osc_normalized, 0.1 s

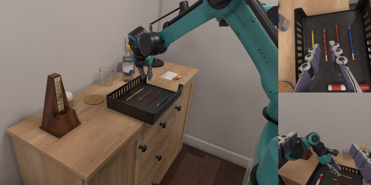R 468 -229 444, 92 39 -7, 35 -89 -29, 116. L 634 -221 134, 8 -52 -85, -99 -11 -2, 23. Camera 174 667 562, 43 -77 -46, -86 -51 6

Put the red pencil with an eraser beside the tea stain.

[0.000, 0.000, 0.000, 0.000, 0.000, 0.000, -1.00, 0.016, -0.049, -0.097, 0.050, 0.006, -0.054, 0.61]
